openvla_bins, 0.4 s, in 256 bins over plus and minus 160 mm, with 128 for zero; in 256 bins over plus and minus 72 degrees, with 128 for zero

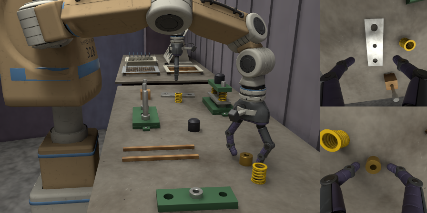R 218 123 739, 0 95 30, -66 -22 72, 56, tips 0 -36 146, 0 36 146. L 76 -142 1345, 0 96 30, -8 29 -95, 79, tips 0 48 146, 0 -48 147. Base. Camera 360, 0 -95 -30

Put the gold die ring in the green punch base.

128 128 127 128 128 128 93 128 132 128 128 124 128 128 128 128 128 128 128 161 128 128 128 128 128 128 128 128 128
